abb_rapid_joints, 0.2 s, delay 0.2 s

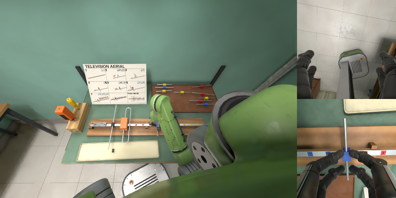R joints 0 -39 49 108 118 147 54, 345 -206 76, 8 -4 -100, 41 91 -1, 9, tips 19 -12 147, 18 13 147, -18 12 147, -18 -12 147. L joints 100 -30 75 73 75 -165 138, 19 541 134, 0 0 -100, 96 -28 0, 126, tips 18 74 147, 18 -74 147, -18 -74 147, -18 74 147. Torso joints 785. Base. Head -25 55. Camera 96 -29 761, 52 -24 -82, -42 -91 0
T_ROB_R: MoveAbsJ [-0.2,-39.3,48.6,107.5,117.9,147.2,54.1], vmax, fine, tool0;
T_ROB_R: g_MoveTo 8.6;
T_ROB_R: Set_thumb [18.9,-11.7,146.8];
T_ROB_R: Set_index [18.4,12.9,146.5];
T_ROB_R: Set_middle [-18.4,12.4,146.8];
T_ROB_R: Set_ring [-18.4,-11.8,147.0];
T_ROB_L: MoveAbsJ [100.2,-29.7,75.0,73.1,74.9,-164.6,138.3], vmax, fine, tool0;
T_ROB_L: g_MoveTo 126.1;
T_ROB_L: Set_thumb [18.4,74.0,146.6];
T_ROB_L: Set_index [18.4,-74.1,146.5];
T_ROB_L: Set_middle [-18.4,-74.1,146.5];
T_ROB_L: Set_ring [-18.4,74.1,146.5];
Set_torso [785.1];
Set_base [0.0,0.0,0.0];
Set_head [-25.0,55.1];

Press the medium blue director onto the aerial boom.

T_ROB_R: MoveAbsJ [-1.5,-38.6,43.2,113.6,121.2,140.4,59.9], vmax, fine, tool0;
T_ROB_R: g_MoveTo 0.0;
T_ROB_R: Set_thumb [17.9,-5.2,146.8];
T_ROB_R: Set_index [18.4,5.1,146.6];
T_ROB_R: Set_middle [-18.4,4.3,146.8];
T_ROB_R: Set_ring [-18.4,-4.6,147.0];
Set_base [0.1,0.0,0.0];
